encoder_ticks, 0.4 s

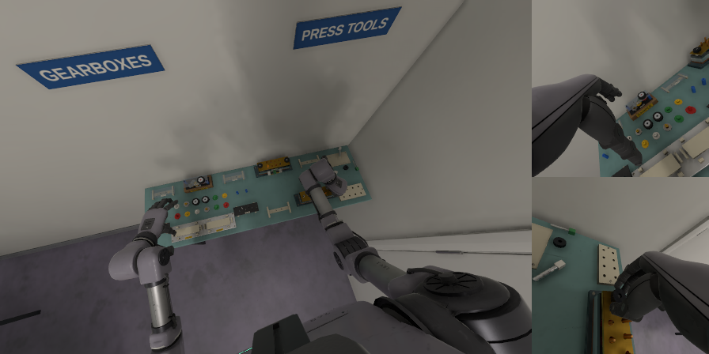R joints 5 6 76 -24 -102 123, 354 -418 85, 0 1 -100, -58 -81 0, 24, tips 14 27 124, 22 67 125, 5 66 126, -12 42 56, -28 40 50. L joints -14 14 123 22 -59 -7, 436 276 231, 21 -9 -97, -94 24 -23, 96, tips 15 12 123, 26 -105 124, 5 -106 125, -16 -106 122, -40 -102 103. Torso joints 645. Base. Camera 213 -19 933, 34 -13 -93, -35 -94 0
2104,2119,2908,1776,889,3450,24,14,27,124,22,67,125,5,66,126,-12,42,56,-28,40,50,1888,2209,3449,2297,1382,1972,96,15,12,123,26,-105,124,5,-106,125,-16,-106,122,-40,-102,103,645,0,0,2048

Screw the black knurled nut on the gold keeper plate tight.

1918,2138,3087,1718,1235,2979,30,15,24,124,22,69,125,5,69,125,-12,42,57,-28,40,51,1887,2209,3450,2297,1382,1972,96,15,12,123,26,-105,124,5,-106,125,-16,-106,122,-40,-102,103,646,0,0,2048
